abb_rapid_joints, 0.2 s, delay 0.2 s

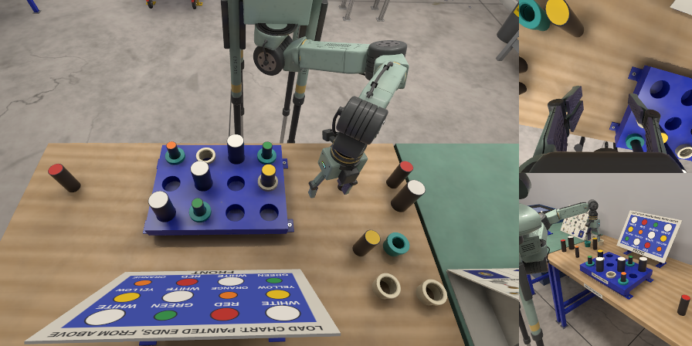R joints -61 107 76 91 -108 -104 -49, 729 118 158, 0 -1 -100, 26 -97 0, 75. Torso joints 618. Base. Camera 1078 -81 770, -54 3 -84, 2 100 3
MoveAbsJ [-61.1,106.7,75.6,90.5,-107.7,-103.5,-48.8], vmax, fine, tool0;
g_MoveTo 74.8;
Set_torso [618.1];
Set_base [0.0,0.0,0.0];

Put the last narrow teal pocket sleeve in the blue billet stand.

MoveAbsJ [-59.5,105.4,79.3,74.3,-102.2,-104.0,-33.0], vmax, fine, tool0;
